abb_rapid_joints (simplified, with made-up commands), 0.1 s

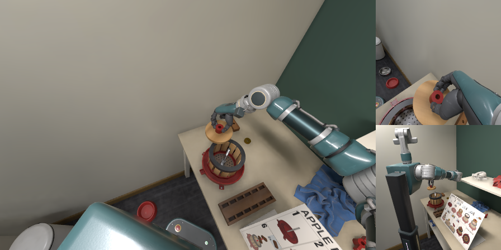R joints 69 31 -76 92 87 -63 -8, 513 43 260, -21 0 -98, 38 92 -9, 24, tips 15 26 124, 23 65 125, 5 67 125, -10 43 56, -22 42 51. Torso joints 849. Base. Camera 124 26 762, 55 23 -80, 39 -92 0
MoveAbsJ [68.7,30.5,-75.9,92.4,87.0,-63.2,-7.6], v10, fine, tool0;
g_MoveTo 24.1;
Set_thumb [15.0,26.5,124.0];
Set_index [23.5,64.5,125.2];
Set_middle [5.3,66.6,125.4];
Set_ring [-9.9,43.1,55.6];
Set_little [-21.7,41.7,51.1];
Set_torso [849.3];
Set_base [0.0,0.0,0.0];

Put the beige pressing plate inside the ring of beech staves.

MoveAbsJ [67.2,37.8,-75.7,98.9,90.2,-64.1,-13.8], v300, fine, tool0;
g_MoveTo 9.5;
Set_thumb [17.9,52.4,115.4];
Set_index [21.5,52.0,121.4];
Set_middle [5.3,52.3,119.7];
Set_ring [-10.2,42.5,55.7];
Set_little [-21.3,41.4,51.4];
Set_base [-0.1,0.0,0.0];
